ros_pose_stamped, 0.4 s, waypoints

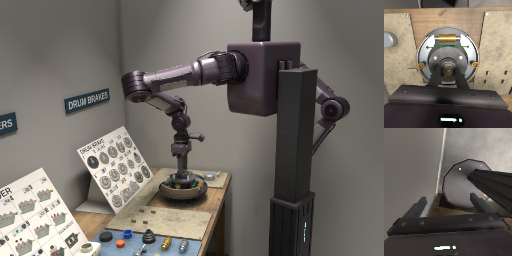R 26 -233 727, 0 -1 -100, -71 71 -1, 110. L 306 196 983, -1 0 -100, -39 92 0, 34. Base. Camera -675 1167 1502, 67 -71 -24, -73 -68 -2
right_pose: {position: {x: 0.0263, y: -0.2330, z: 0.7267}, orientation: {x: 0.382, y: -0.924, z: 0.005, w: 0.002}}
right_gripper: {position: 0.1100}
left_pose: {position: {x: 0.3056, y: 0.1957, z: 0.9831}, orientation: {x: 0.197, y: -0.980, z: -0.001, w: 0.004}}
left_gripper: {position: 0.0341}
base: {forward: 0.0000, left: 0.0000, turn_left: 0.000}

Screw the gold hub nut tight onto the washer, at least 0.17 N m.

right_pose: {position: {x: 0.0263, y: -0.2328, z: 0.7267}, orientation: {x: 0.382, y: -0.924, z: 0.005, w: 0.002}}
left_pose: {position: {x: 0.3053, y: 0.1951, z: 0.9828}, orientation: {x: 0.590, y: -0.807, z: 0.002, w: 0.005}}
base: {forward: -0.0001, left: 0.0000, turn_left: 0.000}
